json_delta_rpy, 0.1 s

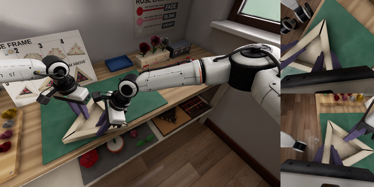R 421 135 797, -7 55 -83, 99 17 2, 28. L 503 219 794, 0 -1 -100, 35 94 -1, 28. Base. Head -6 46. Camera 150 -8 1273, 69 -7 -72, -10 -99 0

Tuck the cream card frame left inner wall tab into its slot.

{"right": {"grip": 0.34}, "left": {"grip": 0.19}}
